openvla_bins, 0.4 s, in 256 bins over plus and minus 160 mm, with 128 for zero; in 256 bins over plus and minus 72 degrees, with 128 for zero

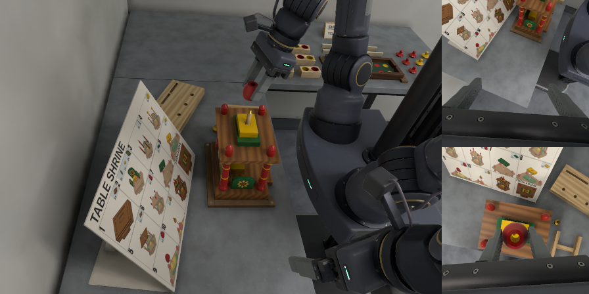R 74 -136 802, -42 70 58, -33 -71 62, 41. L 161 150 492, -28 22 93, 92 -21 33, 110. Base. Camera 1587, 10 -69 -72

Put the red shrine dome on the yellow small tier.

130 146 145 128 128 128 72 128 128 128 128 128 128 255 128 128 128
